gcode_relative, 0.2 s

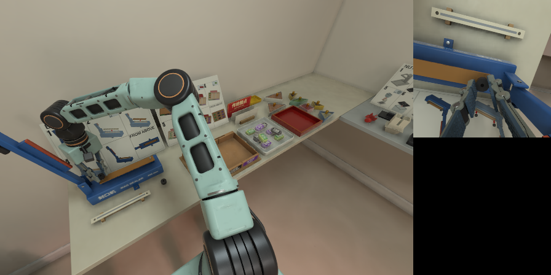R 548 236 115, 0 3 -100, -47 88 3, 23. Base. Camera -10 90 673, 62 -40 -68, -54 -84 0

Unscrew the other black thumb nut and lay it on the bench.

G91 G1 X-1.7 Y-2.7 Z9.7 A0.0 B0.0 C-3.4 S0.3
